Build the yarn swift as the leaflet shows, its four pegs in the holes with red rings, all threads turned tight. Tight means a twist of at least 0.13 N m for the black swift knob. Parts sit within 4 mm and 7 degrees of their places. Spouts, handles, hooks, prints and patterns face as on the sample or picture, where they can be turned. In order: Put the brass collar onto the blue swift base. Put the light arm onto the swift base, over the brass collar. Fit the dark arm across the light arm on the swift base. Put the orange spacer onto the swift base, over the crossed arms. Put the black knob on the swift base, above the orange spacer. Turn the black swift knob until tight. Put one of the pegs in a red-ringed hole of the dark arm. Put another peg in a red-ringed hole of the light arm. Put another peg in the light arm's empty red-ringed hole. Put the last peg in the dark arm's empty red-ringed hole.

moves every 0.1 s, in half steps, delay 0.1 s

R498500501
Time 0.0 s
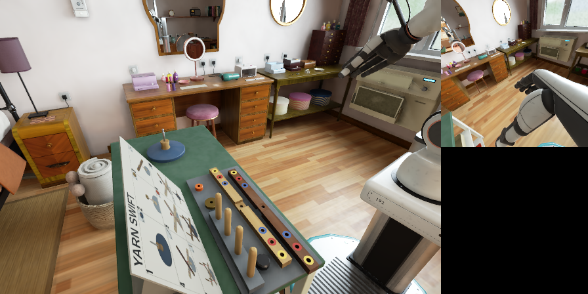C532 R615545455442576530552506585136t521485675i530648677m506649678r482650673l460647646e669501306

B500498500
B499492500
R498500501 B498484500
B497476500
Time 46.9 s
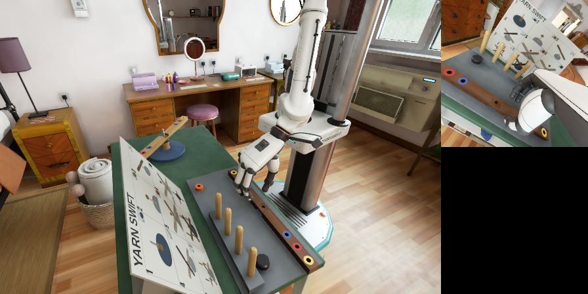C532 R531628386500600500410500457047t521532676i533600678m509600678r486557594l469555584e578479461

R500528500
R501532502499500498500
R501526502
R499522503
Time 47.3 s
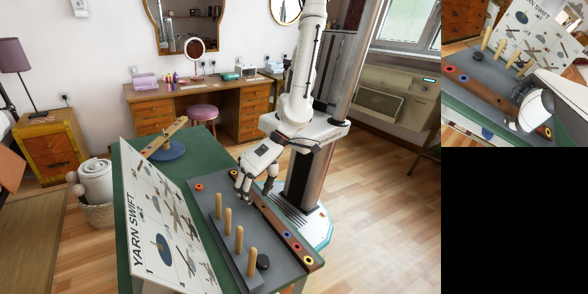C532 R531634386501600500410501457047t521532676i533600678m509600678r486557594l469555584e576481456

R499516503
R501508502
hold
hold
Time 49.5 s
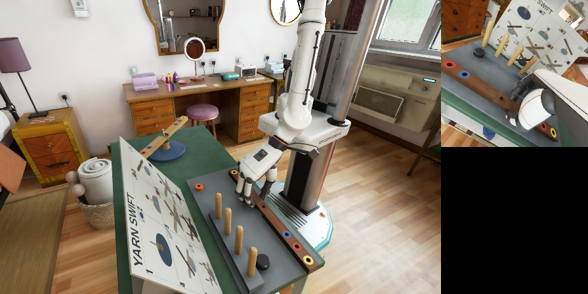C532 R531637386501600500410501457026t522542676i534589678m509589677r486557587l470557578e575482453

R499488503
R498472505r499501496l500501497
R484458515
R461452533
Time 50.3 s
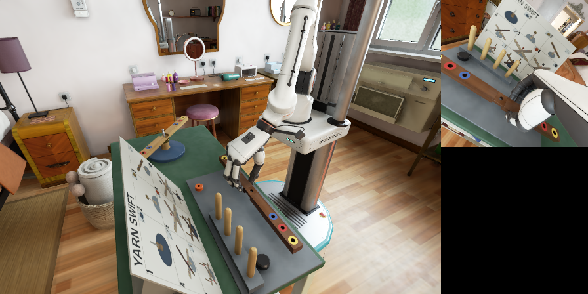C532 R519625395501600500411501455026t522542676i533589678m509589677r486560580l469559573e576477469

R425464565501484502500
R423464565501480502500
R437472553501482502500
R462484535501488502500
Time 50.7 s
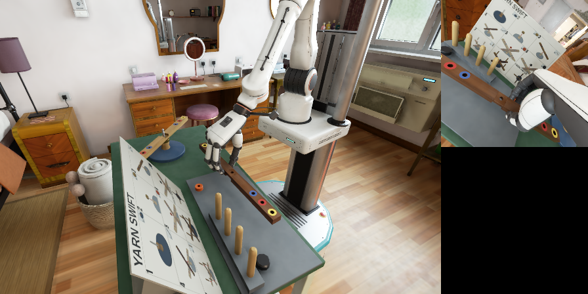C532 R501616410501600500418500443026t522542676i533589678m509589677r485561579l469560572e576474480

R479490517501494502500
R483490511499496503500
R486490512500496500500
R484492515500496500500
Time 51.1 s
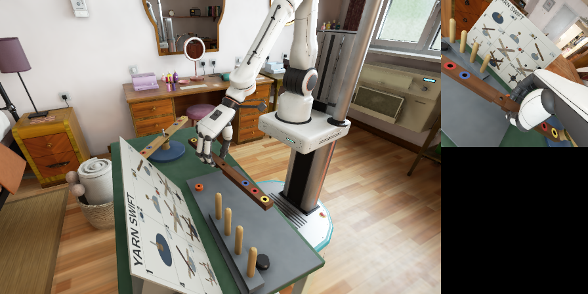C532 R496615414500600500421500439026t522542676i533589678m509589677r485561579l469560572e575474481

R484492515500496500500
R484492515502496499500
R486492514502496499500
R480490519500494500500
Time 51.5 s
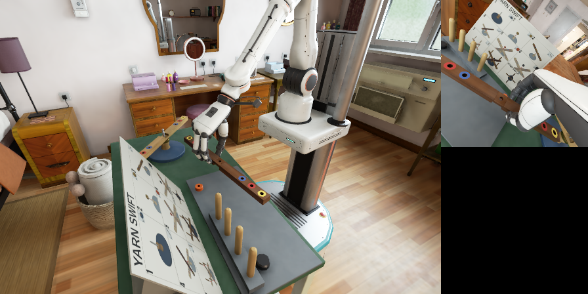C532 R493613417500600500423500436026t522542676i533589678m509589677r485561579l469560572e575474482

R458484536500486500500
R434476556500480500500
R423470565499476498500
R423472565499476498500
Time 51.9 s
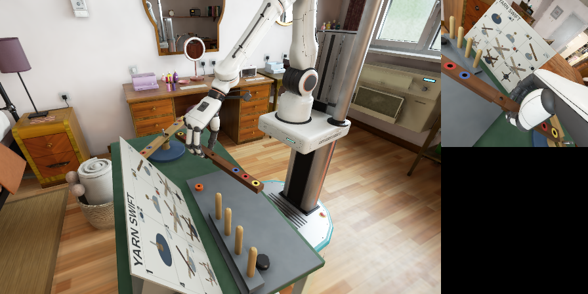C532 R484610424500600500430500429026t522542676i533589678m509589677r485561579l469560572e572475483

R421474566500476500500
R421476566500476500500
R423476565500476500500
R423476565501476502500
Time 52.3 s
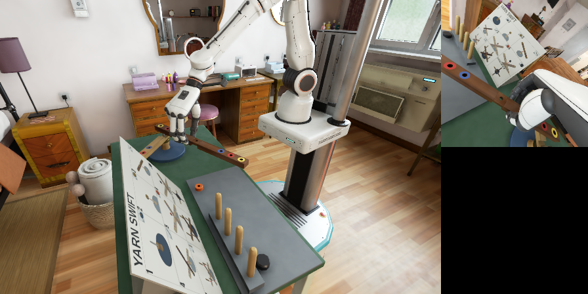C532 R466604438500600500445500416026t522542676i533589678m509589677r485561579l469560572e561477485

R423478565503478501500
R421480566502478499500
R423482565500480500500
R423486565500486500500
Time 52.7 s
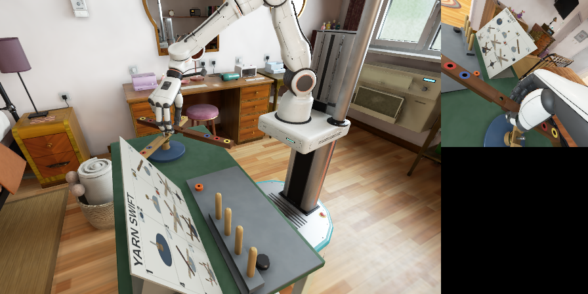C532 R449600452500600500461500408026t522542676i533589678m509589677r485561579l469560572e546483489

R426492562500492500500
R427500559500494500500
R440510550
R455518539
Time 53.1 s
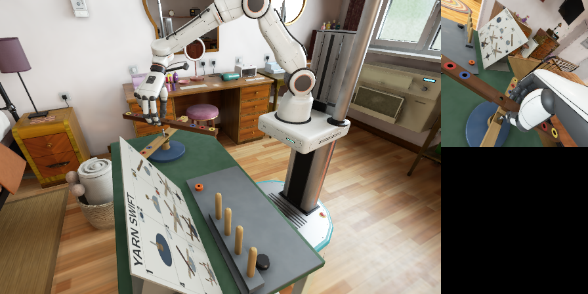C532 R432599466501600499469500405026t522542676i533589678m509589677r485561579l469560572e532493494

R473522524
R487522512
R497512503
R502502499
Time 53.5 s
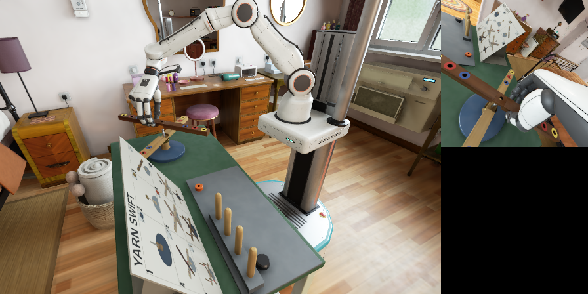C532 R425604472501600499470500405026t522542676i533589678m509589677r485561579l469560572e525499497

hold
hold
hold
hold
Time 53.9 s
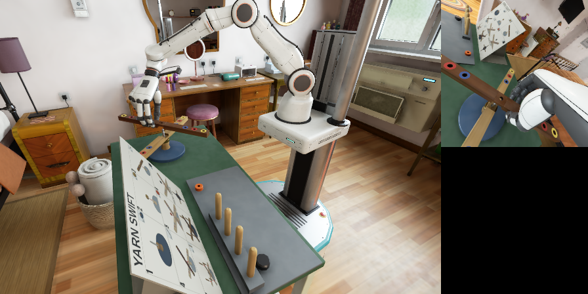C532 R425605472500600500469500405026t522542676i533589678m509589677r485561579l469560572e525499497

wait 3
R504498499
hold
R504496499
hold
hold
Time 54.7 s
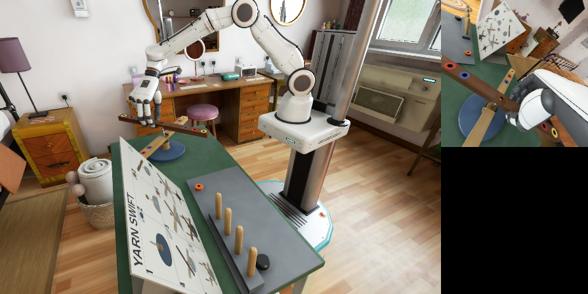C532 R425604472500600500469500405026t522542676i533589678m509589677r485561579l469560572e525499497

R503508501499500498500
R503516501499498496500t503532489i498483494m499484494
R503520501
R500516500499498498500
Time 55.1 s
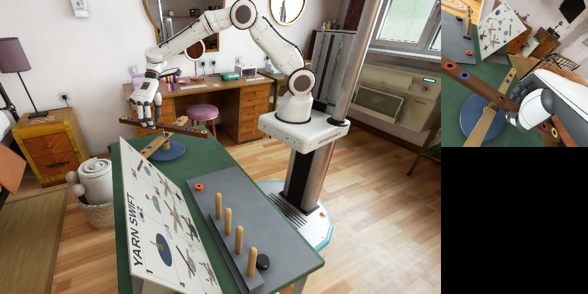C532 R425608472502600499470500404026t522542676i534589678m509589678r485561579l469560572e523501497

R502516499
R502516499
R502514499
R503514501
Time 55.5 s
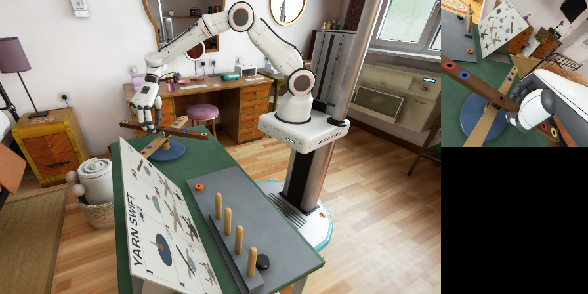C532 R425611472502600499471500404026t522542676i534589678m509589678r485561579l469560572e522503497

R503516501
R502514499
R502508499
hold
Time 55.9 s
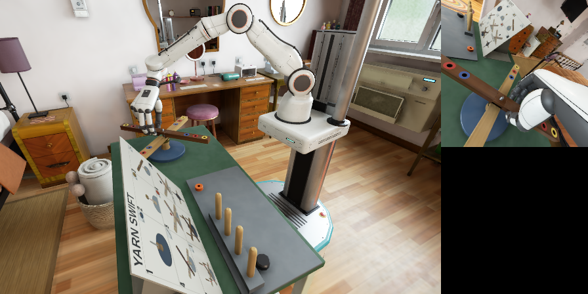C532 R425615472503600499471500404026t522542676i534589678m509589678r485561579l469560572e520504497

hold
hold
hold
R504502499
R502506499
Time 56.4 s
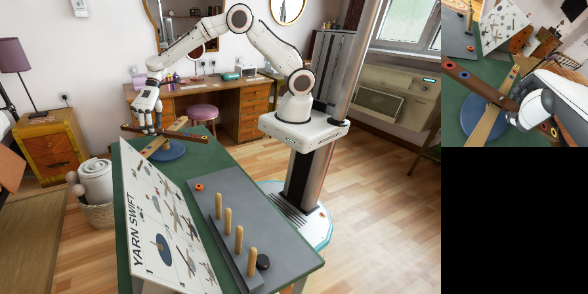C532 R425615472502600499471500404026t522542676i534589678m509589678r485561579l469560572e520504498

R500506500
R500502500
hold
R501498497
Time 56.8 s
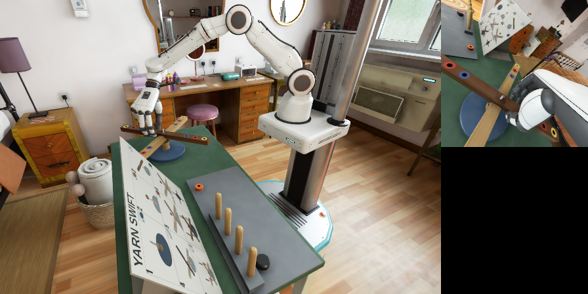C532 R424617472502600499471500404026t522542676i534589678m509589678r485561579l469560572e520505498

R505498496
R507498495
R508498499
R507498501
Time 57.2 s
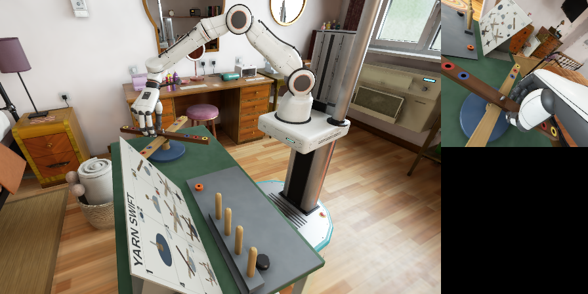C532 R425617472502600499471500404026t521542676i534589678m509589678r485561579l469560572e520505497

R506498504
R505498507
R502500506
R501500502
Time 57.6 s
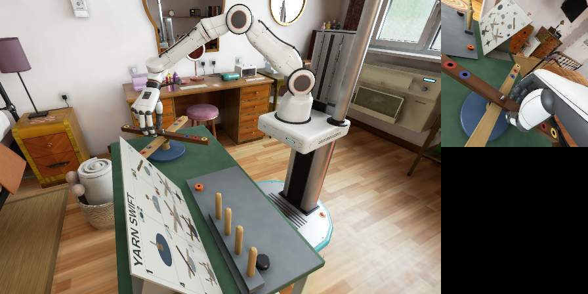C532 R425617472502600499471499404026t522542676i534589678m509589678r485561579l469560572e520505498

R498498501
R497498499
R500498496
R501498493
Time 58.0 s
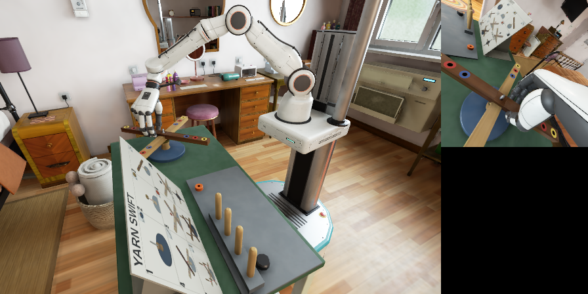C532 R424618472503600499471500404026t522542676i534589678m509589678r485561579l469560572e519505498

R504498494
R507498497
R509496501
R508498503
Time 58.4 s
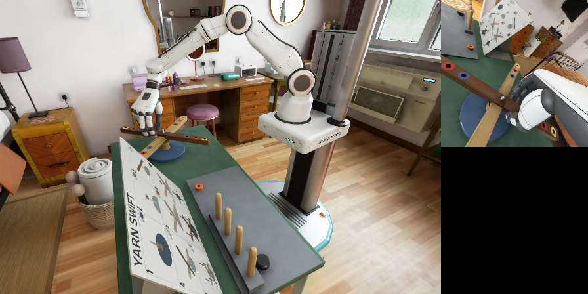C532 R425618472502600499471500404026t521542676i534589677m509589678r485561579l469560572e520505497

R506498504
R504498505
R502498506
R501498504
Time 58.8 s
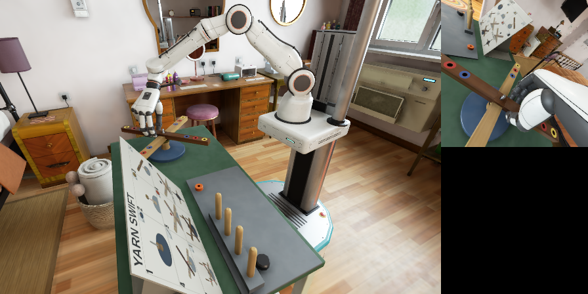C532 R425618472502600499471500404026t522542676i534589678m509589678r485561579l469560572e520505498

R502500499
R503500497
hold
hold
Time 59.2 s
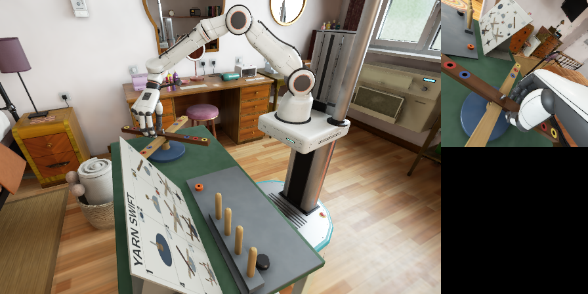C532 R425618472502600499471500404026t522542676i534589678m509589678r485561579l469560572e519505498

R502502499
R502506499500498500500
R501508497
R501506497500498500500
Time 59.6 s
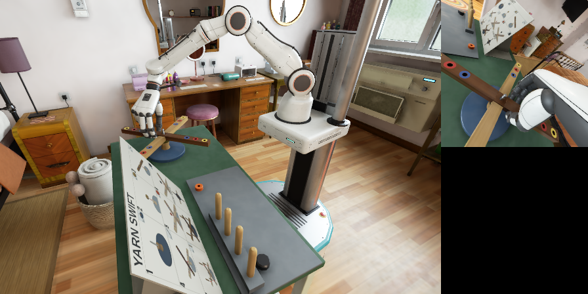C532 R425619472502600499472500404026t522542676i534589678m509589678r485561579l469560572e519506498

R502502499
hold
hold
Rt501517496i498491498m500492497
Rt500499500i500499500m500499500
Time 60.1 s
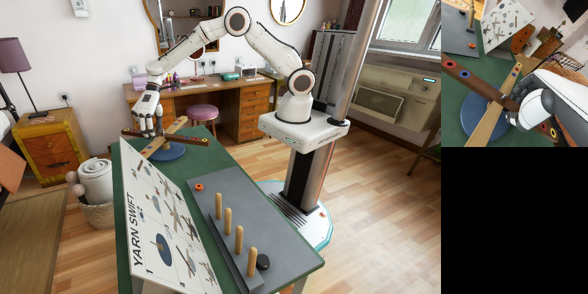C532 R425620472502600499472500404026t522542676i534589677m509589678r485561579l469560572e518507498

Ri500501500m500501500
Rt500499500i500502500m500502500
Rt500499500i500502500m500502500
Rt500498500i500503500m500503500
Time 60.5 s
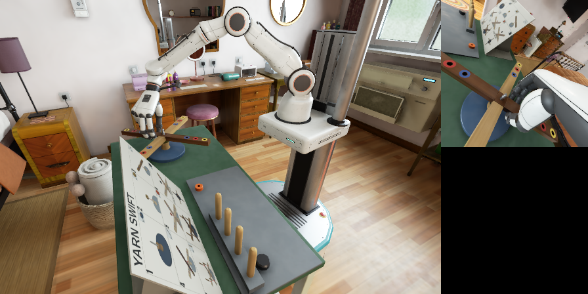C532 R425620472503600499472500404031t522539677i534591678m509591678r485561579l469560572e518507498

Rt500493500i500507500m500508500r500498505l501497503
Rt500495500i500507500l500498504
Rr500497509l501497508
Rr500499506l501499505
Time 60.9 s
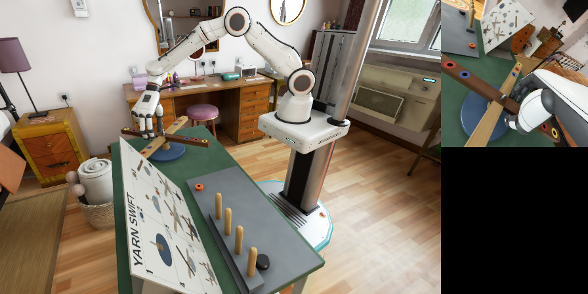C532 R425620472503600499472500404044t522533677i534598678m509599678r486559584l469557576e518507498

Rr500500505
Rr500500503l501500502
R502488499r500499504l501499503
R502472499r500500503l500500502
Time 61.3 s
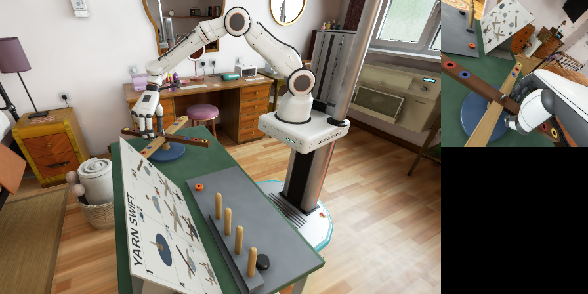C532 R425620472503600499472500404045t522533676i534599678m509599678r486558591l470556582e518507498

R506452498r500499502l500500502
R509438494
R520430479500498500500
R536432460500496500500l501500501
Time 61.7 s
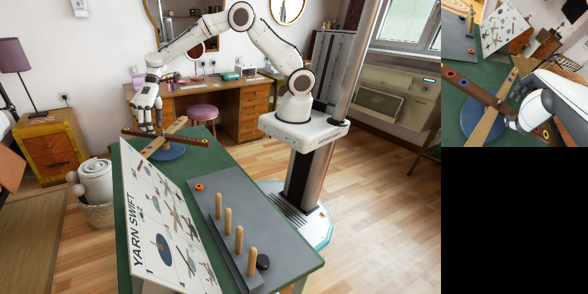C532 R425609471502600499472500404045t522533676i534599678m509599678r486557594l469555584e522503497

R550448441500492500500
R560472429500486500500
R564494423500482500500
R566506422500480500500
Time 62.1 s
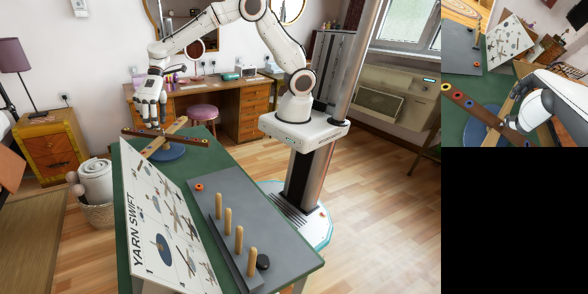C532 R436600457501600499480500402045t522533676i534599678m509599678r486557594l470555585e531494492

R565514425500480500500
R563520425500480500500
R563524425499478498500
R563528425497478499500
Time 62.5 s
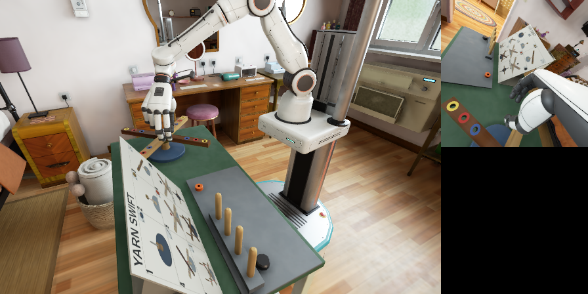C532 R450604441501600501495501400045t522533676i534599678m509599678r486557594l470555585e536490485

R562530428498478501500
R561532431498480501500
R560534429498480501500
R560538429498480501500
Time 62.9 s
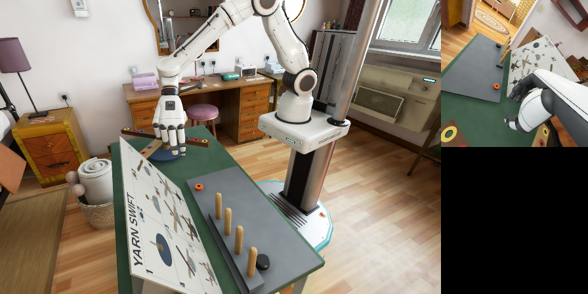C532 R465612422500600501514501401045t522533676i534599678m509599678r486557594l470555585e538489477

R559540431497484499500
R556540436497488499500
R549540444
R539538452498498501500
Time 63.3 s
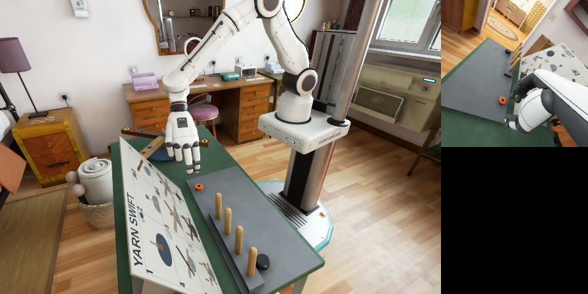C532 R475620409500600501523501403045t522533676i534599678m509599678r486557594l470555585e538491472

R528532467
R518526480
R510518492
R504508499
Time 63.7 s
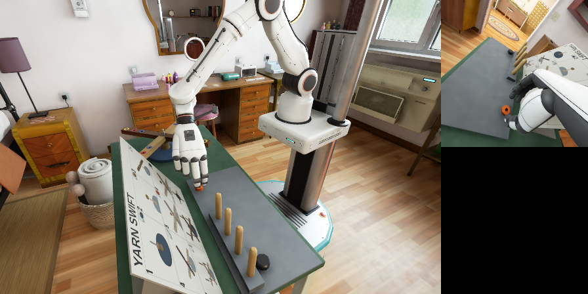C532 R481627403500600501523501403045t522533676i534599678m509599678r486557594l470555585e537493467

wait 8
R501498502
hold
hold
R499514503
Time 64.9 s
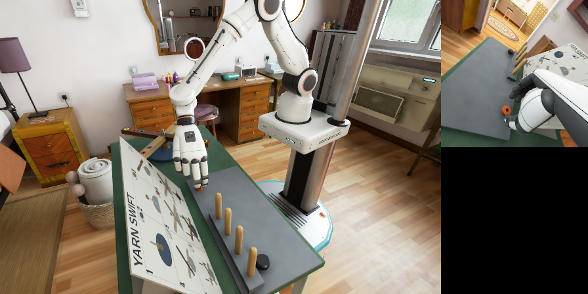C532 R481628403500600500523500403045t522533676i534599678m509599678r486557594l470555585e537493467

R500530504499500498500
R501534504
R501528502
R501522502
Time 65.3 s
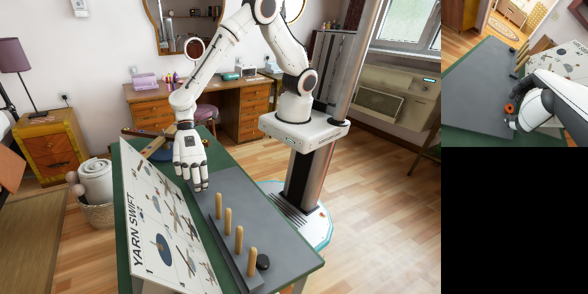C532 R481633403501600500523499403045t522533676i534599678m509599678r486557594l470555585e534496466

R501516502
R501508502
hold
R503504501500500500500t499500500
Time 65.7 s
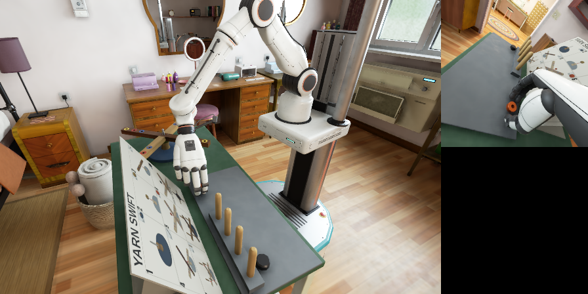C532 R480637403501600500523500403044t522534676i534599678m509599678r486557594l470555585e532498465

hold
R503502501t499502500i500498500m500497500
R503500501t500504500i500496500m500495500
Ri500496500m500495500
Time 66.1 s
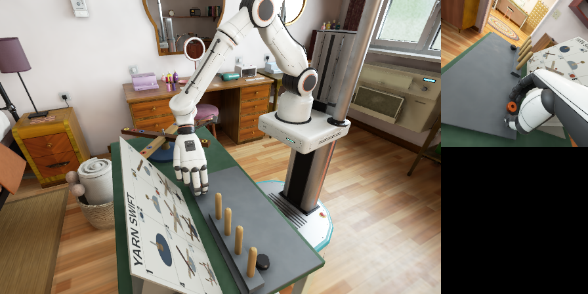C532 R481637403501600500523500403043t522534677i534598678m509597678r486557594l470555585e532497465

R503498501t500505500i500495500m500495500
Ri500496500m500495500
Rt500504500i500495500m500495500
Rt500504500i500495500m500495500
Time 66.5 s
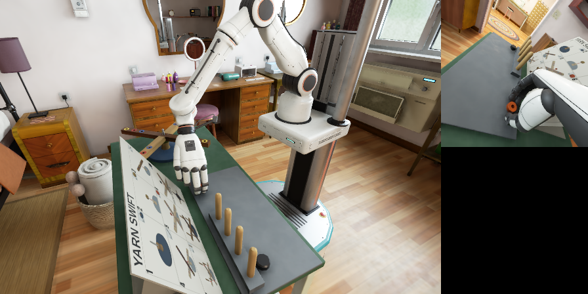C532 R481637403501600500523500403033t522538677i534593678m509591678r486557594l470555585e532497465

Rt500504500i500495500m500495500
Rt500505500i500495500m500495500
Rt500501500i500495500m500499500
Rt499500500i500495500
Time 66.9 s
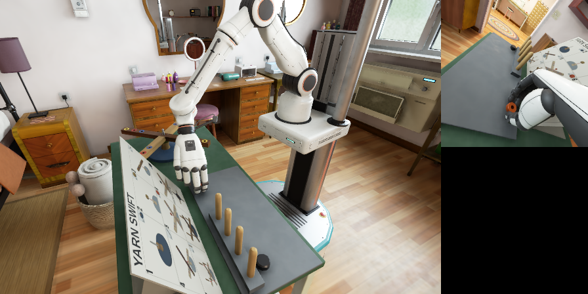C532 R481637403501600500523500403023t522542677i534586678m509586679r486557594l470555585e532497465

R501500502t500503499i500499500m500498499
Rt500508498i499499499m500496498r500501498l500500498
Rt501509498r500500496l501500496
Ri499498499m500496499r500500496
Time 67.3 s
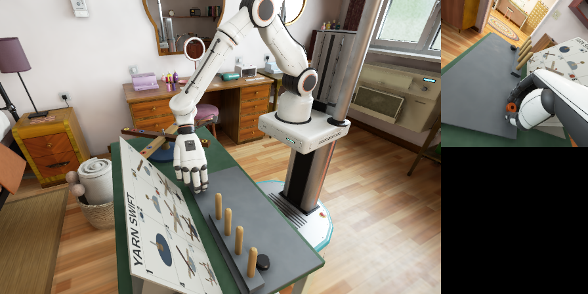C532 R481637403501600500523500403022t521542677i534585678m509585678r486557593l470555584e532497465

Rr500500496l501501496
Ri500497499r500500496l501501496
Rr500501496
Rr500501496l500501497
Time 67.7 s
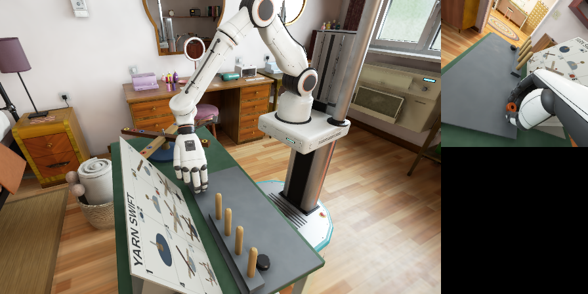C532 R481637403501600500523500403021t522542677i534585678m509585678r486557588l470556579e532497465

Rt500508498r500501496l500501497
Ri499497499r500501496l500501497
Rm500495498
Rr499502498l500501498
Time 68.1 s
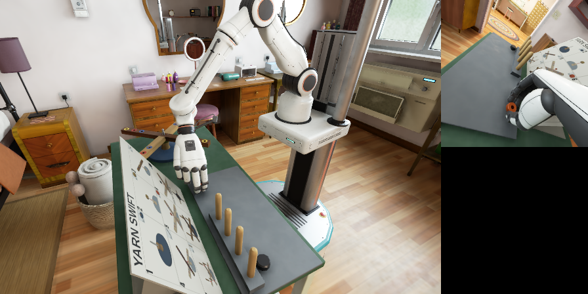C532 R481637403501600500523500403021t522543676i534585678m509585678r486558583l470558575e532497465

Rr499502498l500501498
Rt501509498
Rr500502498l500501499
R501496502i499496499
R501482502
R497464508
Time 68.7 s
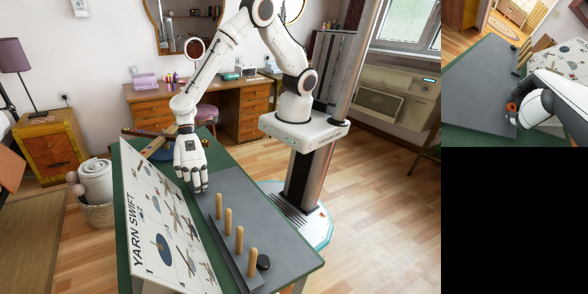C532 R481637403501600500523500403021t522543676i534585678m509585678r486561579l469560572e532497465

R483450526
R468444549500502500500
R458446566500508500500
R450452574500516500500
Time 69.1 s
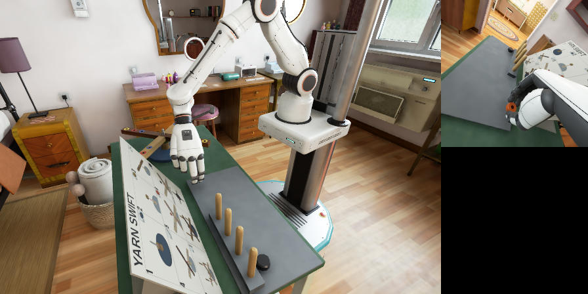C532 R477627408501600500522500403021t522543676i533585678m509585678r486561579l469560572e535493469

R447456577502522499500
R448460579502524499500
R447460582502526499500
R447462582502526499500
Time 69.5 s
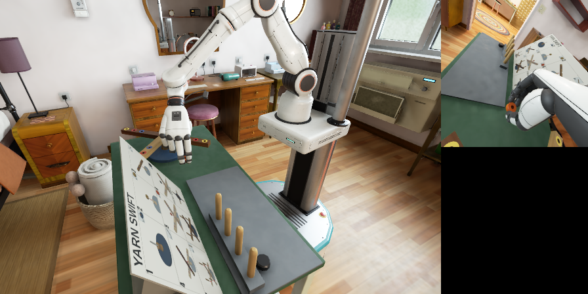C532 R466618425501600499508499400021t522543676i533585678m509585678r486561579l469560572e537490478

R446464580501526502500
R446464580501526502500
R445464582503526501500
R445468582503526501500
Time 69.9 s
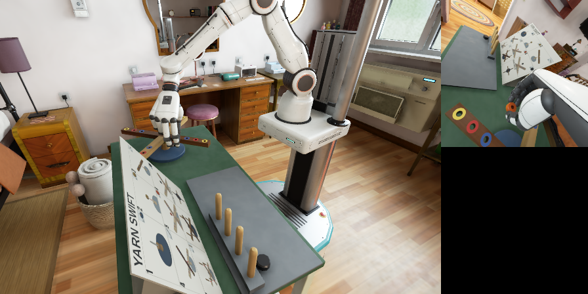C532 R453610442501600499488499401021t522543676i533585678m509585678r486561579l469560572e538488486

R448472579503522501500
R451476576503516501500
R456484567
R464492555501502502500
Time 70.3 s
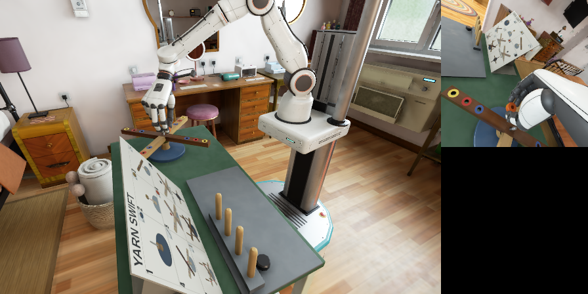C532 R441604460501600499472500404021t522543676i533585678m509585678r486561579l469560572e536489492

R474502538
R484508524
R494508511
hold
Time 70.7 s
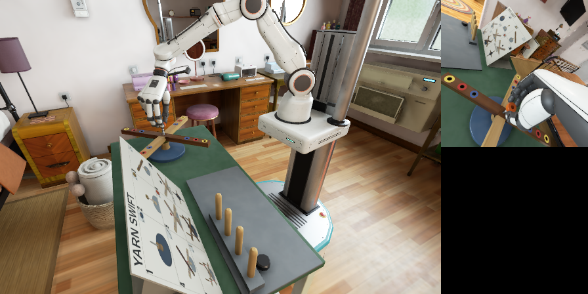C532 R435604469500600499471499404021t522543676i533585678m509585678r486561579l469560572e532493496

hold
hold
hold
hold
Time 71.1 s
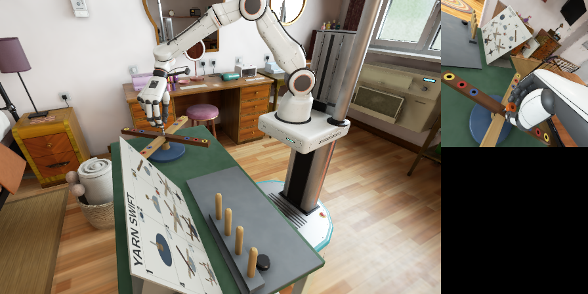C532 R434604470500600500471500404021t522543676i533585678m509585678r486561579l469560572e532493496

hold
hold
hold
R504498499
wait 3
R506504498
R507512497
